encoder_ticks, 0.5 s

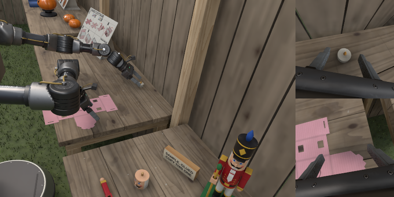R joints 88 13 -94 109 -83 -33 -8, 548 -55 66, 49 10 -87, 21 -98 0, 110. L joints 68 21 -58 40 -35 -18 -116, 853 259 39, 74 -20 -64, -27 -96 0, 72. Torso joints 670. Base. Camera 513 -1007 819, 26 78 -57, 97 -24 10
3046,2195,982,3289,1102,1669,1962,110,2821,2284,1388,2508,1649,1844,726,72,670,0,0,2048

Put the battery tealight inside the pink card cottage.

3046,2194,982,3288,1101,1668,1962,110,2839,2224,1369,2360,1682,1919,678,72,670,0,0,2048
